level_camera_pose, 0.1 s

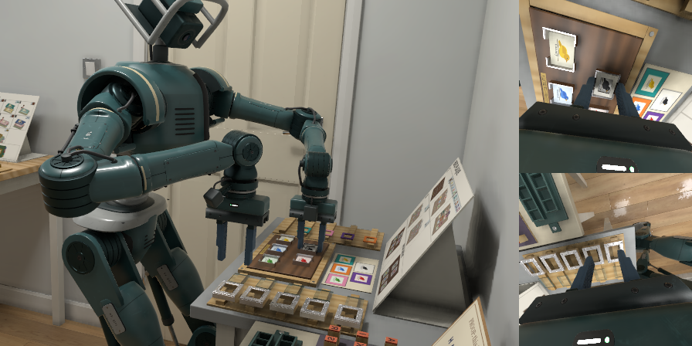R -24 372 910, -1 100 -1, -96 0 29, 43. L 156 452 1204, 0 100 0, 96 0 -30, 39. Base. Camera 1282, 1 22 98, 100 -6 0
R494593478499600499404500529043 L539613551500600500596500470039 B500500500

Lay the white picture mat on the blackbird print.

L539613551500600500596500470043
